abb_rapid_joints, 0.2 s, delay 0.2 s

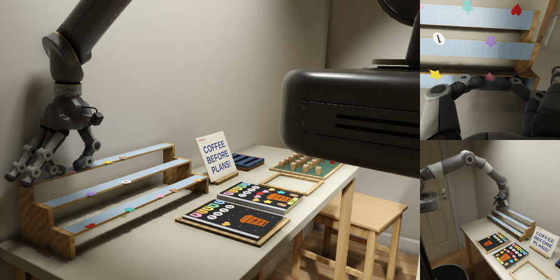R joints -1 64 10 65 -27 57 -102, 765 87 138, 5 1 -100, -17 99 0, 24, tips 0 -25 158, 30 124 157, 0 22 160, -30 122 159. Torso joints 910. Base. Camera -62 492 399, 67 -71 -21, -73 -69 2
MoveAbsJ [-1.3,64.5,10.3,64.8,-27.0,56.8,-101.6], vmax, fine, tool0;
g_MoveTo 23.7;
Set_thumb [0.0,-24.6,157.6];
Set_index [30.3,124.2,157.0];
Set_middle [0.0,22.4,159.7];
Set_ring [-30.3,122.0,159.4];
Set_torso [910.2];
Set_base [0.0,0.0,0.0];

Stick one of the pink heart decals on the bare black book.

MoveAbsJ [-1.3,64.7,10.3,64.8,-26.9,56.6,-101.6], vmax, fine, tool0;
g_MoveTo 16.4;
Set_thumb [0.0,-23.9,157.4];
Set_index [30.3,124.1,157.2];
Set_middle [0.0,18.4,160.4];
Set_ring [-30.3,125.0,156.4];
Set_base [0.1,0.0,0.0];
